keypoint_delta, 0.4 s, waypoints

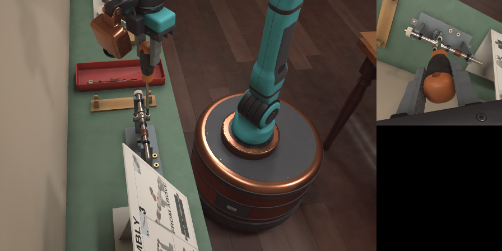R -49 503 637, 0 100 0, 75 0 -66, 31. Camera 1684, 6 75 66, 100 -8 0

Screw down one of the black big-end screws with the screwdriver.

R497500501519500460480500539
